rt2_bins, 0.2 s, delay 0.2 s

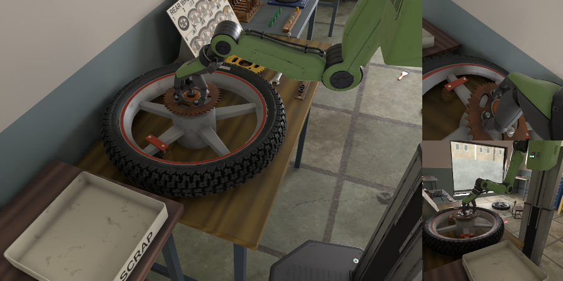R 533 -204 175, 1 3 -100, 98 -20 0, 31, tips 15 15 124, 15 78 125, 7 43 74, -10 40 66. Base. Camera 272 550 777, 19 -69 -70, -97 -22 -6

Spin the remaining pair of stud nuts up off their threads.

0 135 124 128 127 128 128 171 128 128 128 128 128 128 128 128 128 128 128 128 128 128 128
